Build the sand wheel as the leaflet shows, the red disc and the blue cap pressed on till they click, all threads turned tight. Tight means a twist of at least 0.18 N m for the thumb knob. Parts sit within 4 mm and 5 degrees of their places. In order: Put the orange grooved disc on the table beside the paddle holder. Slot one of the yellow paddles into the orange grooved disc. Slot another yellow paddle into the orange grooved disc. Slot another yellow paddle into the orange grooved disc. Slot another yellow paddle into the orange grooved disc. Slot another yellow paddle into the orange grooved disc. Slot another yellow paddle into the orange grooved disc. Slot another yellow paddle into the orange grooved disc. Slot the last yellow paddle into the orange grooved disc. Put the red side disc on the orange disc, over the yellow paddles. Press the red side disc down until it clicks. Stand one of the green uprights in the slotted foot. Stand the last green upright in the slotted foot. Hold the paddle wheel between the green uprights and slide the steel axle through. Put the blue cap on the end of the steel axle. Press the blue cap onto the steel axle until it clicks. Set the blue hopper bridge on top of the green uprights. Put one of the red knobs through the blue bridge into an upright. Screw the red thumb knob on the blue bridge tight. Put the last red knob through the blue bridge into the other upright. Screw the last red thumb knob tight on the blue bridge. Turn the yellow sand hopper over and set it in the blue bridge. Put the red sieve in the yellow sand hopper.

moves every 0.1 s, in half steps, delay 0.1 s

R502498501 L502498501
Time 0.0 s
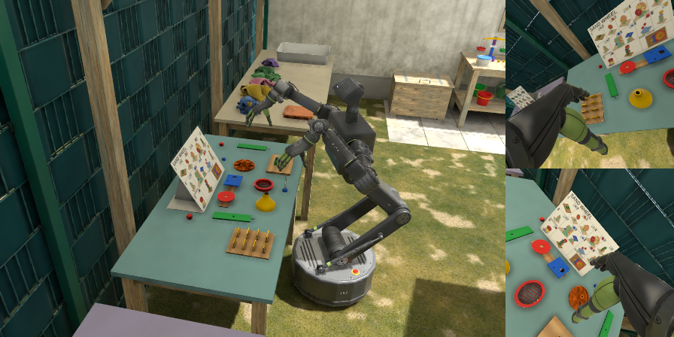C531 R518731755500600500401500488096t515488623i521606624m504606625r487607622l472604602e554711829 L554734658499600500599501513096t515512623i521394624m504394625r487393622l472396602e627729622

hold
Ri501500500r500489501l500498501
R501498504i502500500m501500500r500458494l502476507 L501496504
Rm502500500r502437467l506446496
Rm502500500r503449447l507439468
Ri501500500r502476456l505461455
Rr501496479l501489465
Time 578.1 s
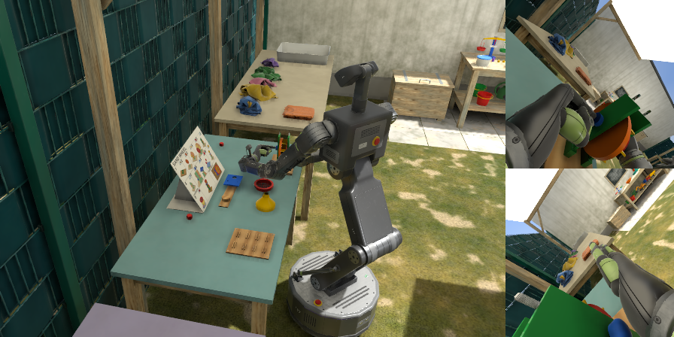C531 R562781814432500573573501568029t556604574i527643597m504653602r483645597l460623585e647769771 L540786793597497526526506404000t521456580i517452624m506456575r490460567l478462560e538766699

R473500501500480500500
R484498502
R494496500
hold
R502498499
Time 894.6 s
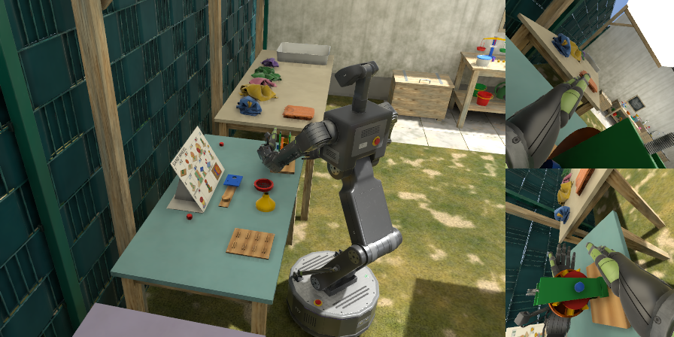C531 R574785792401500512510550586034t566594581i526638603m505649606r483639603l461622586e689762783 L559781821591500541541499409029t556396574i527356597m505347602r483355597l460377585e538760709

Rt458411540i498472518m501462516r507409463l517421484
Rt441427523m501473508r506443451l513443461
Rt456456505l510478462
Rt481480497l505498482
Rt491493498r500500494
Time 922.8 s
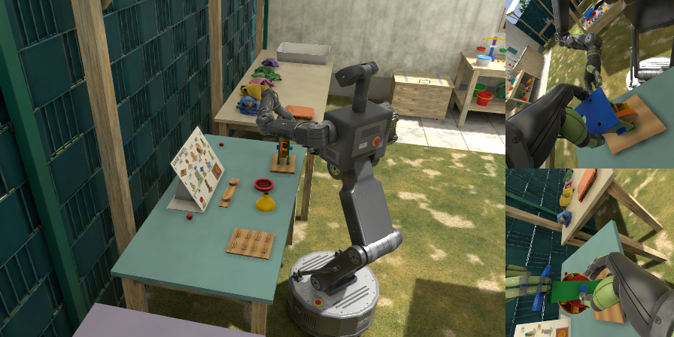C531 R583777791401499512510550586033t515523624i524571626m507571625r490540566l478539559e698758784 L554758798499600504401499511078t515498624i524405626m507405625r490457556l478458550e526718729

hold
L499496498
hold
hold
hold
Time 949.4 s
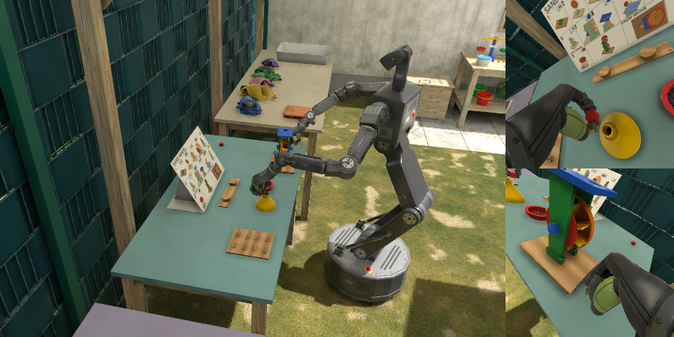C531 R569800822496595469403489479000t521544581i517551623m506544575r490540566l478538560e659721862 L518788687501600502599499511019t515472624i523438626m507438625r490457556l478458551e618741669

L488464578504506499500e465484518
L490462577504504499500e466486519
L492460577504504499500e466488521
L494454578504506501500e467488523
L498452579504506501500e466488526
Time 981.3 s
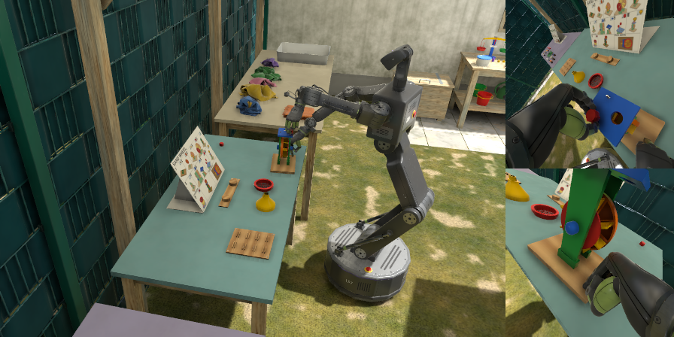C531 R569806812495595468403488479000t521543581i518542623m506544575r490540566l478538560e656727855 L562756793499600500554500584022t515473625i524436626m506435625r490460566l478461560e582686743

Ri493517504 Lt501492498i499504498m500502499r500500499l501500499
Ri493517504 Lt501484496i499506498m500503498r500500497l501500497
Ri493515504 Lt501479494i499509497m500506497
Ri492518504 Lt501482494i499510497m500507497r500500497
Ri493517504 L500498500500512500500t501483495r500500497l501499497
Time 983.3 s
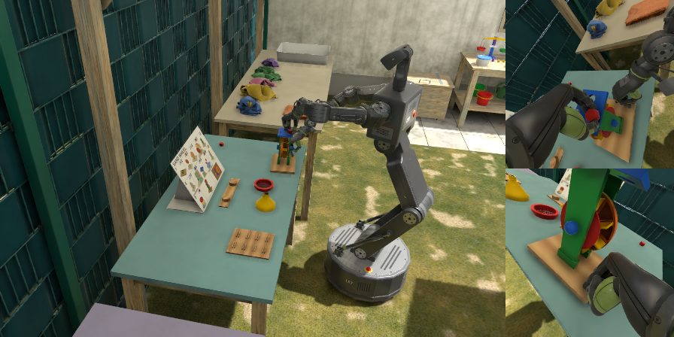C531 R569806812495595469403488479000t521544580i518542622m506544575r490540566l478538560e656727855 L562756793499600500554500416019t515471624i524437625m506436625r490458556l478459551e584688700

L501498502500552500500
Ri496510503 L500498500500552500500
L500498500500554500500
Ri495511503 L502498501500556500500
L502498501500560500500
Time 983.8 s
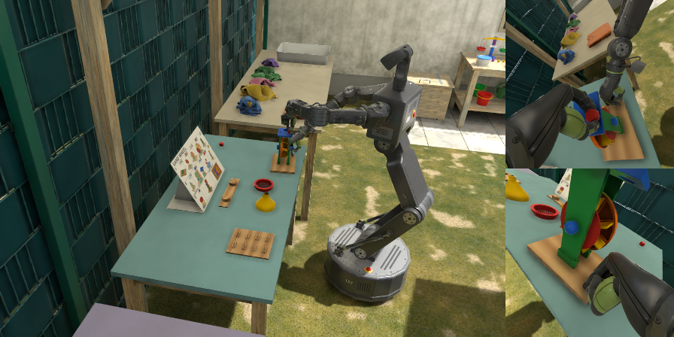C531 R569806812495595469403488479000t521544580i518542622m506544575r490540566l478538560e656727855 L562756793499600500508500400019t515471624i524437625m506436625r490458556l478458551e584691698

Ri496510503 L502498501500562500500
L502498501500564500500e486516539
Ri495510504 L501498502500568500500
L501498502500570500500
Ri496508503 L502498501500570500500t500486496i498508498m500506498r500499500
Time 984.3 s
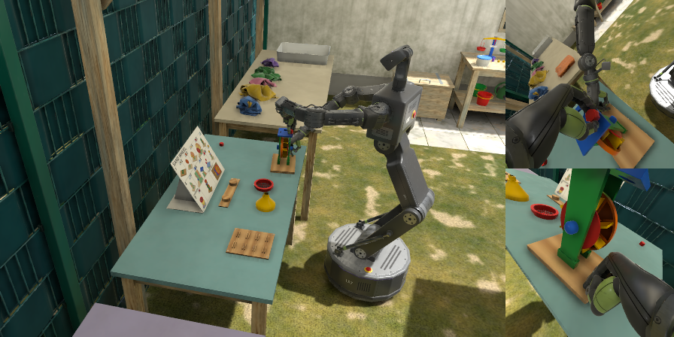C531 R569806812495595469403488479000t521544580i518543622m506544575r490540566l478538560e656727855 L562757793500600500450500413019t515471624i524437625m506436625r490458556l478459551e581697706

Ri497507502 L502498501500558500500t500494499i499504499m500503499e490504555
L501498502500542500500t500501500i500499500m500499500r500501500
L501498502501522502500t500503500i500497500m500497500r500501500
Lt500504500i500495500m500495500
L502498499498490501500t500506500i500492500m500492500r500501503l500501503
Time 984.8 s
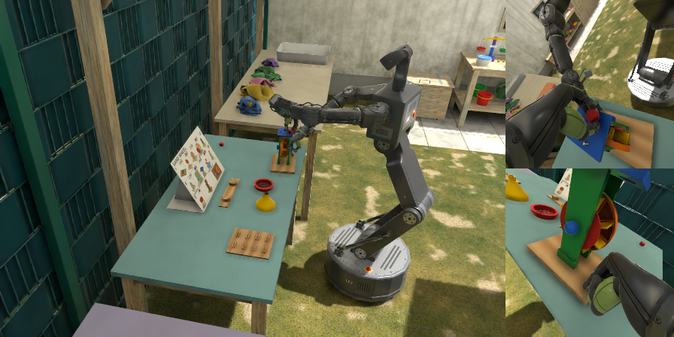C531 R568807812495595468403488479000t521544580i518542622m506544575r490540566l478538560e656727855 L562757793499600501421500439024t515473624i524434626m506434625r490458556l478459551e578699718

Ri497506503 L502498499498472501500t500505500i500494500m500495500r500501504
L502498499500450500500r500503505l501502506
Ri497504502 L502500499500430500500r500501506l501501504e514486436
L502500499500420500500
Ri497506502 L502498501500418500500r500499503l500500502
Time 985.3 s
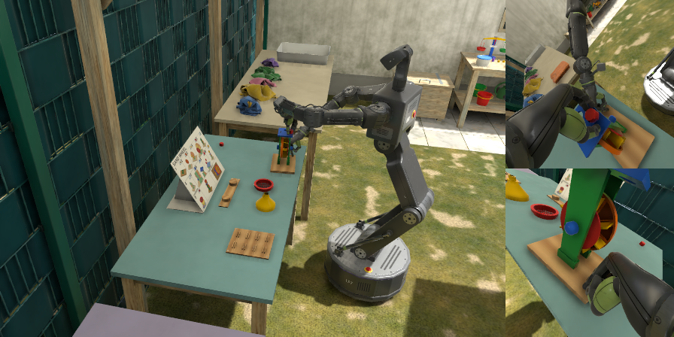C531 R569806812495595469403488479000t521544580i518542622m506544575r490540566l478538560e656727855 L562757793499600500453499412036t515479624i524428626m506428625r490461563l478461557e580698709

L502498501500420500500r500500502
Ri496509502 L502496501500426500500r500500502l500500502e515466471
Ri496510503 L501498502500432500500
Ri496511503 L501500502500434500500
Ri496511503 L502500501500436500500e503494495
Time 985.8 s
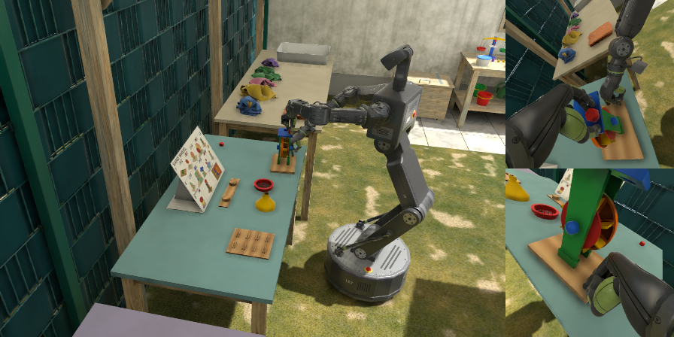C531 R569806812495595469403488479000t521543581i518542623m506544575r490540566l478538560e656727855 L562756793499600500521500402036t515479624i524428626m506428625r490460566l478461559e584690699

Ri495512503 L501498502500434500500
L499498502500430500500
Ri495513503 L499498504501426502500
Ri495514503 L501500504501420502500
Ri495515504 L501498502500410500500e484486564
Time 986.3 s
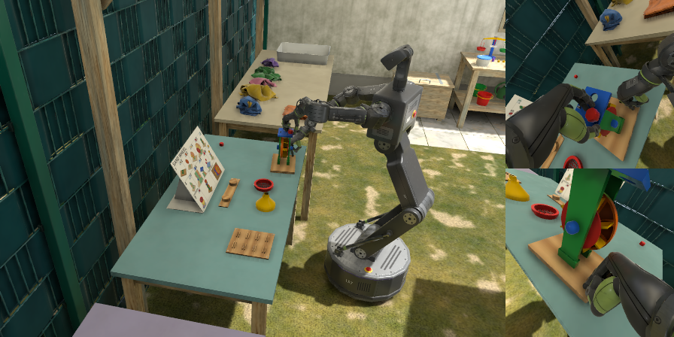C531 R569806812495595469403488479000t521543581i518543623m506544575r490540566l478538560e656727855 L562756793499600500576501435036t515479624i524428626m506428625r490460566l478461559e583689701

L501498502500404500500
Ri494516504 L499498504500400500500e487488597
L499500504500396500500
Ri494516504 L501500502498394501500e498490600
Ri494517504 L501500502498398499500
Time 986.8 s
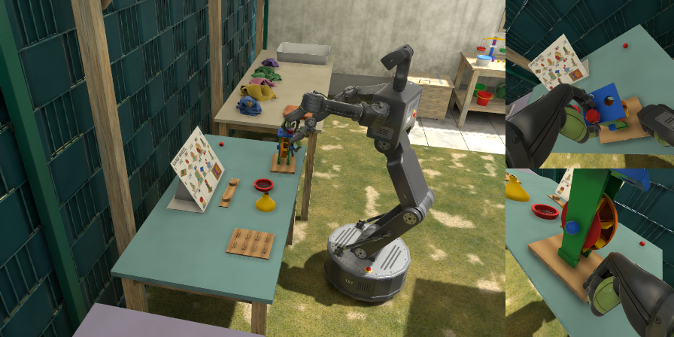C531 R569806812495595469403488479000t521543581i518543623m506544575r490540566l478538560e656727855 L562756793499600501598501521036t515479624i524428626m506428625r490460566l478461559e580686723

Ri495515504 L501498502499404498500e505506579
Ri494516504 L502502501499416498500
Ri494517504 L501500502500438500500e506506544
Ri494519504 L500500500500462500500
Ri493520504 L500498500500484500500
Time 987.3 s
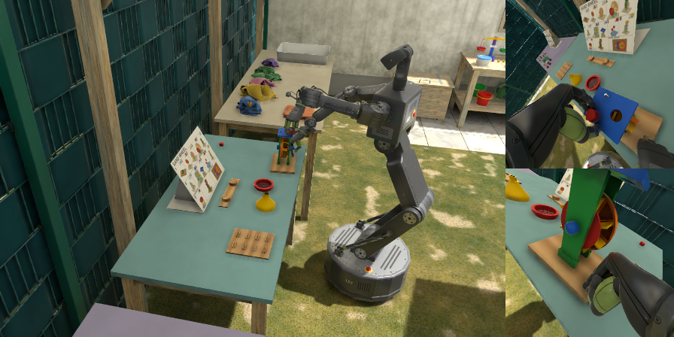C531 R569806812495595468403488479000t521544581i518543623m506544575r490540566l478538560e656727855 L562756794499600500557500582036t515479624i524428626m506428625r490460566l478461559e581687742

hold
hold
Ri494520504
hold
Ri493520504
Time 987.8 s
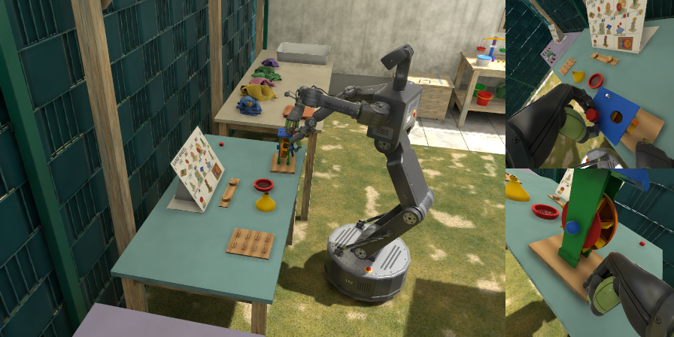C531 R569806812495595468403488479000t521544581i518544623m506544575r490540566l478538560e656726855 L563756794499600500554500584036t515479624i524428626m506428625r490460566l478461559e581687743

Ri493521504 L497500497e502492499
L495502497
Ri493522504
hold
Ri493522504
Ri493523504
hold
Ri493524504
hold
Ri493525504
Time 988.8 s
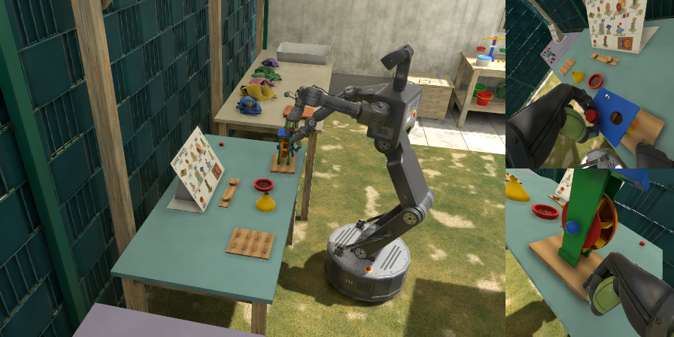C531 R570806812495595468403488479000t521544581i518545623m506544575r490540566l478538560e656726855 L562757793499600500554500584036t515479624i524428626m506428625r490460566l478461559e581687743

Lt500495500i500506500m500504501
Ri492525504
Ri492526504 Lt500495500i499506500m500504500
Lt500496500i499506500m500506500
Ri492527504 Lt500496500i500506500m500506500
Lt500499500i500501500
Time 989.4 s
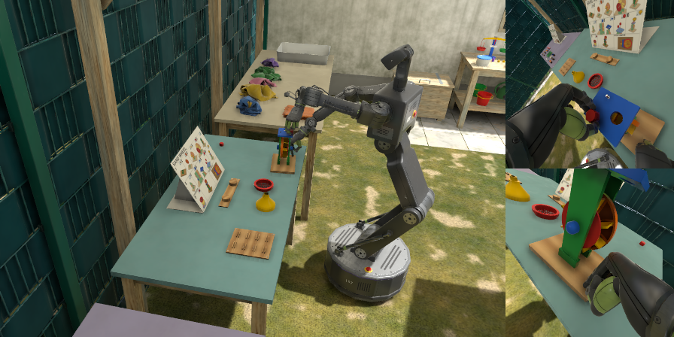C531 R570806812495595468403488479000t521544581i518545624m506544575r490540566l478538560e656726855 L562756793499600500554500584023t515473624i524435626m506434626r490460566l478461559e581687743

Ri492528504 Lt500501500m500506500
Lt500497499i499504499m500502499
Ri492529504 Lt501490498i499508498m500504498r500500498l501500499
Lt501487497r500500497l501500497
L498500501500506500500t501486497i499507498m500504498
L498500501500520500500i499508498m500505498r500500497
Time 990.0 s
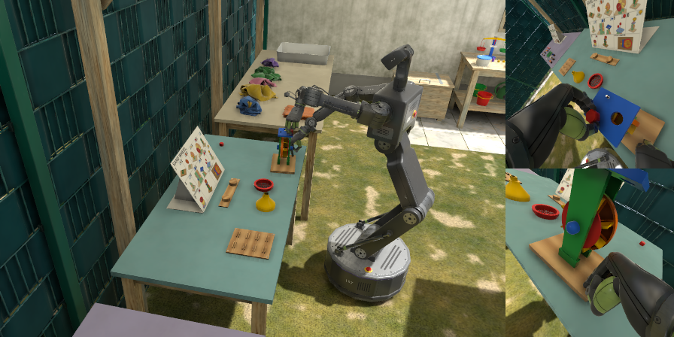C531 R570806812495595468403488479000t521544580i518546624m506544575r490540566l478538560e656726856 L562757793499600500554500584020t515473624i524437626m506438625r490460565l479461558e581687743

L498500499500540500500r500500497l501499498
L499500498500562500500t500487497l501499498
L498500499500578500500t500486496r500500497l500500498
L498500499499588498500i498509497l500500498e498484432
L498500499499594498500m500506498r500499497l500500498
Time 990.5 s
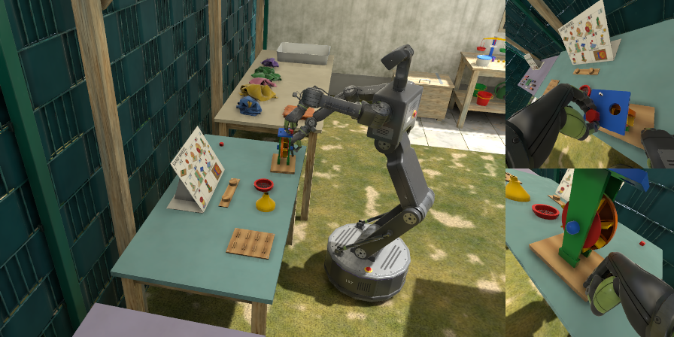C531 R570806812495595468403488479000t521544580i518546624m506544575r490540566l478538560e656726856 L562757793499600500585501552019t516472624i524437626m506438625r490460561l479460554e580685734

L499500498500598500500t501485496i498510497m500506497l500499498e503496410
L498500499500598500500t501483495m500507497r500499498l500499498
L498500499500598500500i499511497r500499498
L498500499501592498500l500499499e516510419
L498500499501580498500r500499499
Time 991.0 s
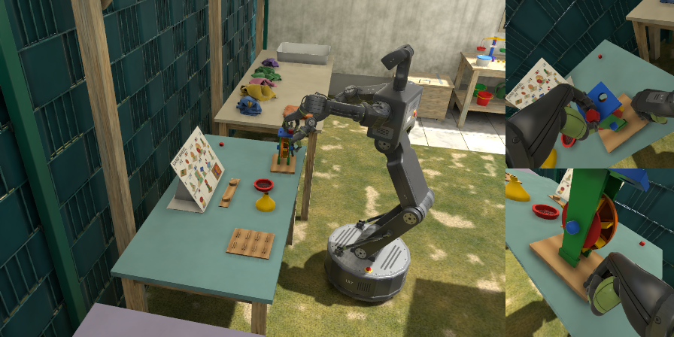C531 R570806812495595468403488479000t521544580i518546624m506544575r490540566l478538560e656726856 L562757793499600500593501464019t516471624i524437626m506438625r490459557l478459551e582685711

L496500501500570500500
L496500501500560500500e507522465
L496500499499554498500t500483495r499498499
L496500499499552498500
L496500501500552500500
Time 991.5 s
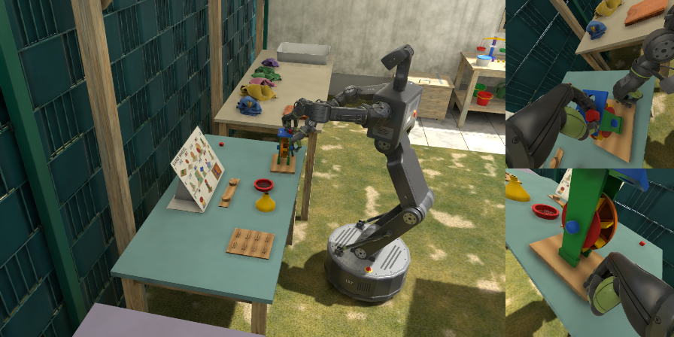C531 R570806812495595469403488479000t521544580i518546624m506544575r490540566l478538560e656726856 L562757793499600500553500415018t516471624i525438626m506438625r490458556l478458551e584688699

L498500501500552500500
L498500501500554500500
L498500501500556500500
L498500501500558500500
L499500502500560500500
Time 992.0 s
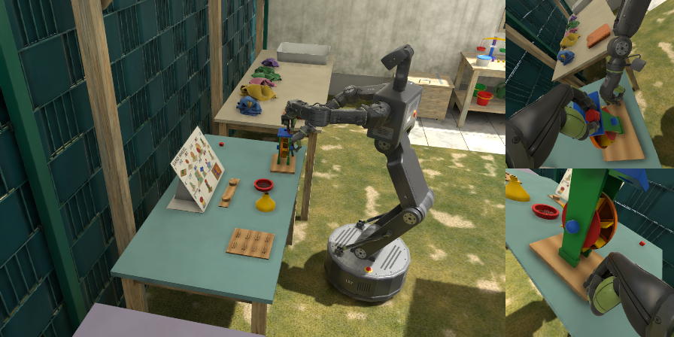C531 R570806812495595469403488479000t521544580i518546624m506544575r490540566l478538560e656726856 L562757792499600500507500400018t516471624i525438626m506438625r490457556l478458551e584693699

L499500502499564498500
L499500502500568500500e485516543
L499500502500570500500
L497498503500570500500
L498498501500564500500t500490498i498506499m500504499
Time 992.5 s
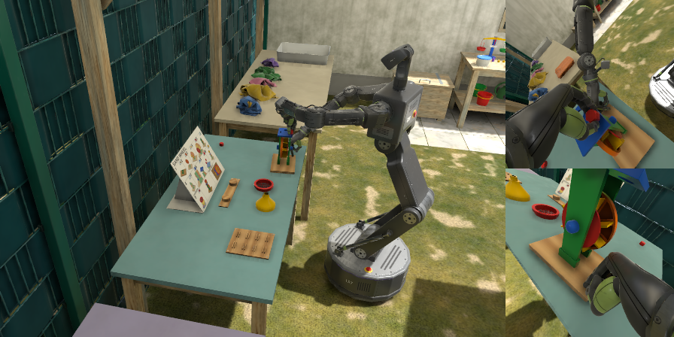C531 R570806812495595469403488479000t521544580i518546624m506544575r490540566l478538560e656726855 L562757793499600501449500414018t516471624i525438626m506438625r490457556l478458551e580698708

L498500501498548501500t500499500i500501500m500501500e493498550
L498500501498530501500t500502500i500498500m500498500
Lt500504500i500496500m500496500
L498500501500496500500t499508499i500490499m500490499r500501502l500501501
L498500501500480500500i499490499m500490500r500502504l501502503
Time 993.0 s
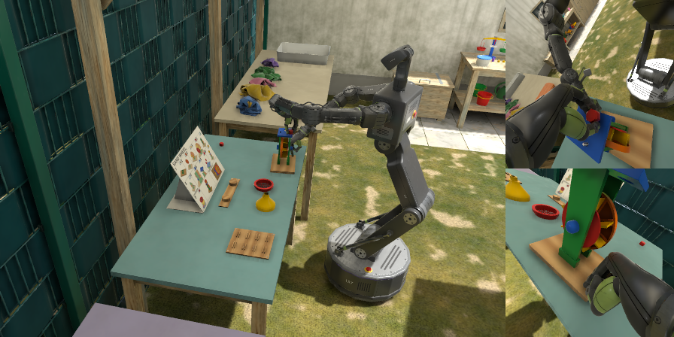C531 R570806812495595468403488479000t521544580i518546624m506544575r490540566l478538560e656726856 L562757793500600500421500439024t516474625i525435626m506436625r490457556l478458551e578699719

Ri493529504 L498500499500460500500t499503500i499494499m500494500r501503505l501502506
L499500498500436500500t500499500i499499500m500499500r500501506l500500504
L499502498500422500500l500501502e515482434
Ri493530504 L500500500500418500500t500499500i500501500r500499503l500500502
L499500502500420500500i500501500r500500502
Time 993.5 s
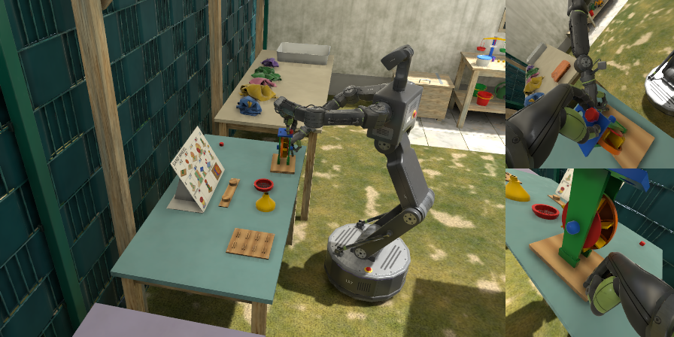C531 R570806812495595469403488479000t521544580i518546624m506544575r490540566l478538560e656726856 L562757792499600500455500411036t515479624i524427625m506428625r490459563l478460556e581697707

L499500502500424500500r500500502
L499500502500430500500l501500502
L501500502500434500500r500501501
L498500501500434500500r500501501
L498500501500434500500l500501501e501494502
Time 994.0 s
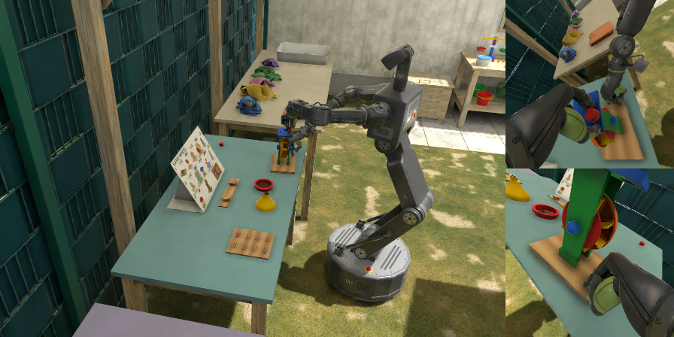C531 R570806812495595469403488479000t521544580i517546624m506544575r490540566l478538560e656726856 L562757792499600500522500402036t515479624i524428625m506428625r490459565l479460559e584690698

L497500503500432500500
L497502503500428500500
L497500503500424500500e489490536
Ri493530504 L497500503500414500500
L497500503500406500500
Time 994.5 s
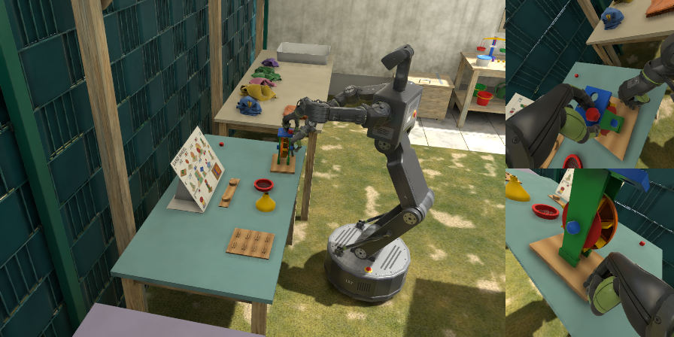C531 R570806812495595469403488479000t521544580i517546624m506544575r490540566l478538560e656726856 L562757792499600500577501436036t515479624i524428625m506428625r490460566l478461560e583689703

L497502505500400500500e484486593
L497500505500396500500
Ri493530504 L499502502500396500500e494494603
L498502501499396498500e501494597
L498502501499400498500
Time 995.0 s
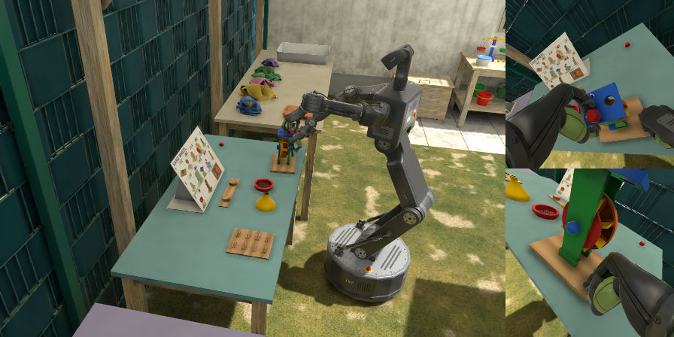C531 R570806812495595468403488479000t521544580i517546624m506544575r490540566l478538560e656726856 L562756793499600501597501523036t515479624i524428625m506428625r490460566l478461560e580686726

Ri493531504 L499502502498410499500
L498502501498430499500e506510552
L498500501500454500500e507496533
L498500501500476500500
hold
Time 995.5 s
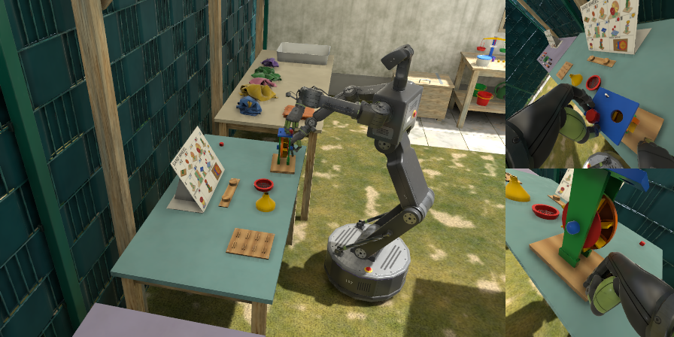C531 R570806812495595468403488479000t521544580i517546624m506544575r490540566l478538560e656726856 L562757793499600500557501582036t515479624i524428625m506428625r490460566l478461560e581687742

hold
Ri493531504 L496500499
hold
Ri493532504 Lt500496500i500505500m500504500
hold
Lt500496500i500505500m500504500
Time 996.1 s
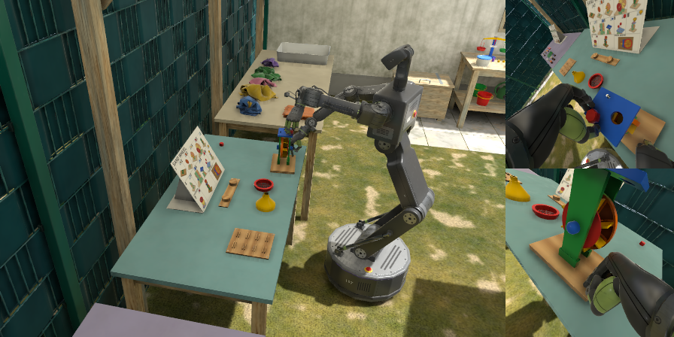C531 R570806812495595468403488479000t521544580i517547624m506544575r490540566l478538560e656726856 L562756793499600500554501584034t515478624i524429626m506429625r490460566l478461560e581688743

Lt500496500i500506500m500504500
Lt500496500i500505500m500504500
Lt500496500i500506500m500504500
Lt500501500i500501499m500504500
Li500500499m500504500
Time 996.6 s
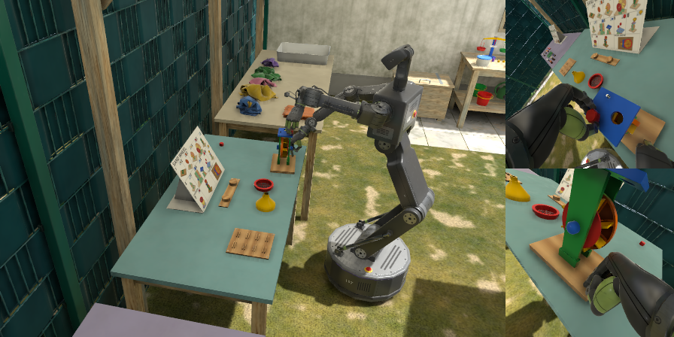C531 R570806812495595468403488479000t521544580i517547624m506544575r490540566l478538560e656726856 L562756793499600500554501584023t515473625i524436626m506435625r490460566l478461560e581687743

Lm500505500
Lt500492498i499505499m500501499l501500499
Lt501486497i499508499m500502498r500500497l501500497
Ri493531504 Lt501489498i499505500m500501499
Lt501490498i499506499m500503499r500500497l501500497
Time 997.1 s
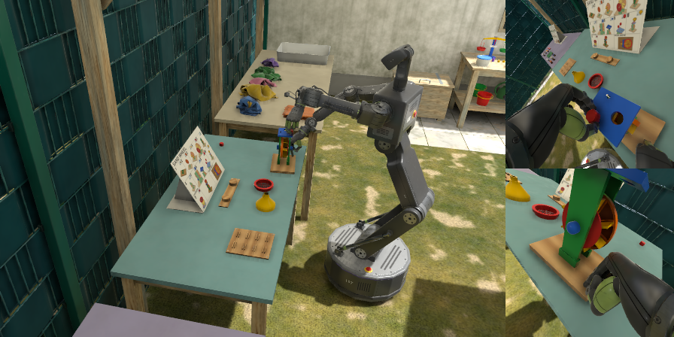C531 R570806812495595468403488479000t521544580i517547624m506544575r490540566l478538560e656726856 L562756793499600500554501584020t515473624i524437626m506437625r490460564l479461558e581687743

L498500499500512500500t501489498i499507498m500504499r500500497l501500497
Ri493530504 L498502499500530500500t501488497i499508497m500505498r500500497
L498502499502552499500r500500497l500500498
Ri493529504 L498500499499572498500t501487497r500500497l500500498e498480453
L498500499499584498500l500499498
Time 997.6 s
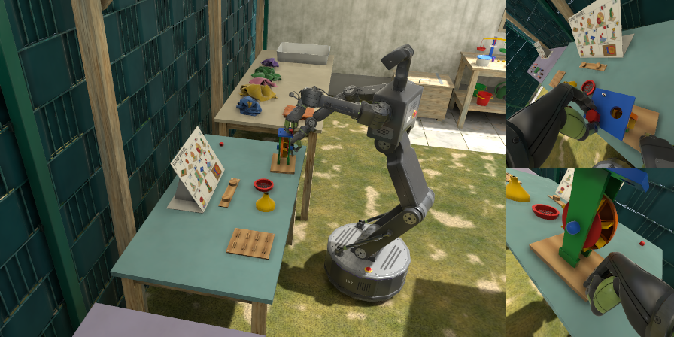C531 R570806812495595468403488479000t521544580i517546624m506544575r490540566l478538560e656726856 L562757793499600500576501565020t515472624i524437625m506438625r490460560l479461554e581686739

L498502499500590500500i499508498r500499498l500499498
L498500499500596500500t501486496i498509498m500505498r500499498e501492413
L498500499499600498500t501484495i498510497l500499499
Ri494528504 L498502499499598498500t501483495m500506498r500499499l500499499
L498502499502594499500e514510413
